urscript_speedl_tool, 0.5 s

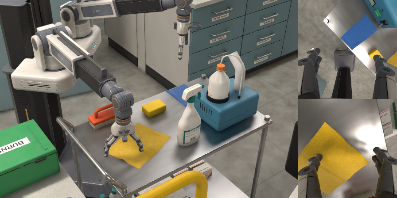R -113 1133 1281, -3 100 0, -98 -3 -19, 126, tips 0 -72 146, 12 71 147, -12 71 147. L 149 941 1783, 0 100 0, -18 0 -98, 126, tips 0 75 145, 12 -74 147, -12 -74 147. Camera 2020, -1 57 82, 100 1 0

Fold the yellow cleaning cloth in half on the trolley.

speedl(in_tool([-0.047, -0.051, -0.022, 0.01, 0.01, -0.28]), a=5) # right
rq_move(53) # right
set_thumb([0.000, 0.026, 0.000]) # right
set_index([0.000, -0.032, 0.001]) # right
set_middle([0.000, -0.032, 0.001]) # right
speedl(in_tool([0.000, 0.000, 0.000, 0.00, 0.00, 0.00]), a=5) # left
rq_move(0) # left
set_thumb([0.000, 0.000, 0.000]) # left
set_index([0.000, 0.000, 0.000]) # left
set_middle([0.000, 0.000, 0.000]) # left
